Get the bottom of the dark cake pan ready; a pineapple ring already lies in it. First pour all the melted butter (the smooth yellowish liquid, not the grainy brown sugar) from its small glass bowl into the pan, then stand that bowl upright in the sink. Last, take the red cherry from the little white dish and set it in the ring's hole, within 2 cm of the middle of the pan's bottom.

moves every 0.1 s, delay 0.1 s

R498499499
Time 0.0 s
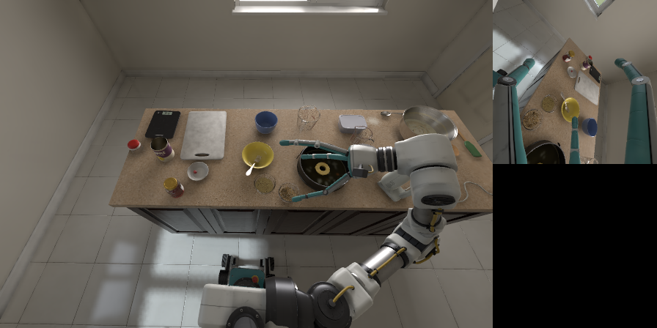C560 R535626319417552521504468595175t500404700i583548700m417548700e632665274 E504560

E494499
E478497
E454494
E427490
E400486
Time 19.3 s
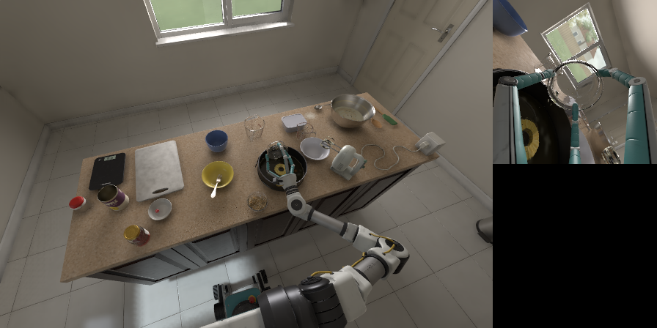C555 R537691400477488597586450515095t500447699i547528699m454528699e627694280 E485555

hold
hold
hold
hold
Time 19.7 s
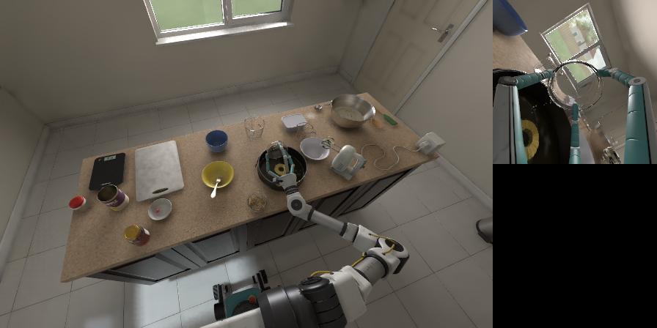C555 R537691400477488597586450515095t500447699i547528699m454528699e627694280 E485555

hold
hold
hold
hold
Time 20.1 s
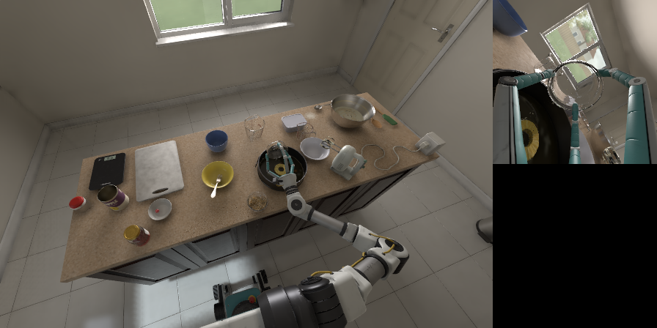C555 R537691400477488597586450515095t500447699i547528699m454528699e627694280 E485555

hold
R499496500497500499500
R498494502493500498500e502494501
R498491504488500497500e503489504
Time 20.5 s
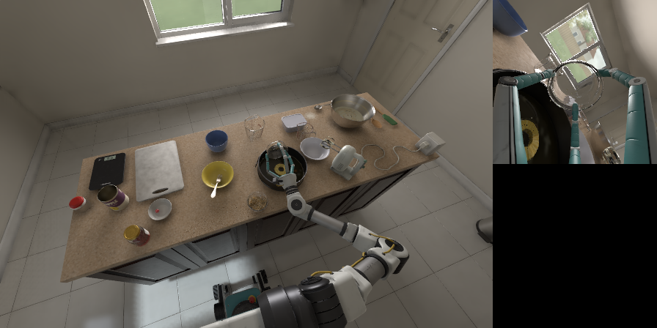C555 R537691400477489597585450515095t500447699i547528699m454528699e627693280 E485555

R497490506483500496500
R497489507480500495500
R496488508478500494500
R496488508477500494500
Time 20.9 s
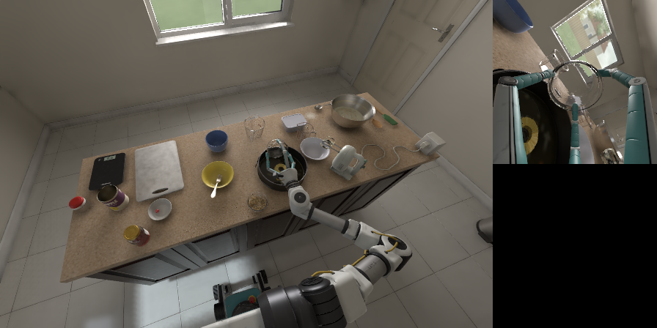C555 R536689402477505597584450522095t500447699i547528699m454528699e628689283 E485555

R495488508476500494500
R495488507476499494500
R492486503476498494500
R487480492477494493500
